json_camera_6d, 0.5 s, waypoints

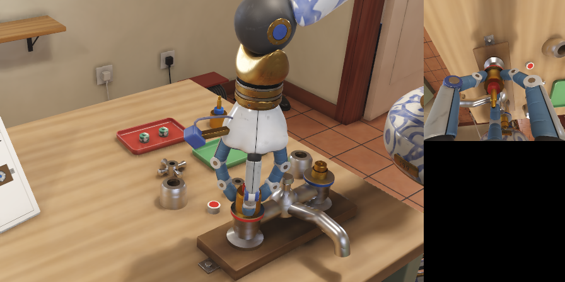R 52 78 793, -5 87 49, 5 -49 87, 29, tips 0 -23 146, 20 8 146, -18 13 146. Camera 556, 4 -87 -50
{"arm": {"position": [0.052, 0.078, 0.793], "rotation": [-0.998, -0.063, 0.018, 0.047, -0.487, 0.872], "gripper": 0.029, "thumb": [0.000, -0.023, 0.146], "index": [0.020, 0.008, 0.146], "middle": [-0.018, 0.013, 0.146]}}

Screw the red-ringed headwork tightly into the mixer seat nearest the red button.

{"arm": {"position": [0.051, 0.078, 0.794], "rotation": [-0.969, -0.160, 0.189, 0.243, -0.468, 0.849], "gripper": 0.014, "thumb": [0.000, -0.003, 0.136], "index": [-0.009, 0.002, 0.131], "middle": [0.001, -0.008, 0.131]}}
